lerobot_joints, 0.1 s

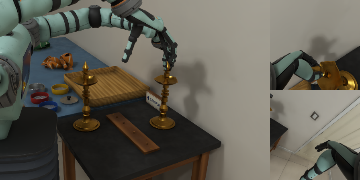R joints 18 126 21 107 141 -86 58, 417 -335 489, 0 0 -100, 100 0 0, 81, tips 13 -10 103, 18 89 104, 3 90 105. L joints 96 52 -76 83 94 -104 119, 636 211 269, -1 0 -100, -83 -56 0, 13, tips 14 -24 104, 18 -49 106, 4 -51 105. Torso joints 235. Base. Camera 263 -981 701, 18 90 -40, 98 -18 5
{"right_j1.pos": 17.8, "right_j2.pos": 126.4, "right_j3.pos": 21.0, "right_j4.pos": 107.2, "right_j5.pos": 140.6, "right_j6.pos": -86.0, "right_j7.pos": 57.9, "right_grip.pos": 100, "right_thumb_x.pos": 12.6, "right_thumb_y.pos": -10.4, "right_thumb_z.pos": 103.3, "right_index_x.pos": 17.8, "right_index_y.pos": 89.0, "right_index_z.pos": 104.3, "right_middle_x.pos": 3.4, "right_middle_y.pos": 89.6, "right_middle_z.pos": 105.3, "left_j1.pos": 95.5, "left_j2.pos": 52.5, "left_j3.pos": -76.2, "left_j4.pos": 82.5, "left_j5.pos": 93.9, "left_j6.pos": -104.5, "left_j7.pos": 118.7, "left_grip.pos": 16, "left_thumb_x.pos": 14.2, "left_thumb_y.pos": -24.1, "left_thumb_z.pos": 104.4, "left_index_x.pos": 17.7, "left_index_y.pos": -49.0, "left_index_z.pos": 105.5, "left_middle_x.pos": 3.6, "left_middle_y.pos": -50.6, "left_middle_z.pos": 105.2, "t1.pos": 235.0, "forward.pos": 0.0, "left.pos": 0.0, "turn_left.pos": 0.0}

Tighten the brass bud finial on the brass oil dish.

{"right_j1.pos": 18.0, "right_j2.pos": 126.4, "right_j3.pos": 21.0, "right_j4.pos": 107.2, "right_j5.pos": 140.6, "right_j6.pos": -86.2, "right_j7.pos": 58.0, "right_grip.pos": 100, "right_thumb_x.pos": 12.6, "right_thumb_y.pos": -10.3, "right_thumb_z.pos": 103.3, "right_index_x.pos": 17.8, "right_index_y.pos": 89.0, "right_index_z.pos": 104.3, "right_middle_x.pos": 3.4, "right_middle_y.pos": 89.6, "right_middle_z.pos": 105.3, "left_j1.pos": 89.0, "left_j2.pos": 58.8, "left_j3.pos": -68.3, "left_j4.pos": 87.5, "left_j5.pos": 88.7, "left_j6.pos": -86.4, "left_j7.pos": 84.5, "left_grip.pos": 0, "left_thumb_x.pos": 13.8, "left_thumb_y.pos": -34.7, "left_thumb_z.pos": 101.4, "left_index_x.pos": 16.9, "left_index_y.pos": -40.5, "left_index_z.pos": 102.6, "left_middle_x.pos": 4.0, "left_middle_y.pos": -45.6, "left_middle_z.pos": 103.4, "t1.pos": 234.6, "forward.pos": 0.0, "left.pos": 0.0, "turn_left.pos": 0.0}
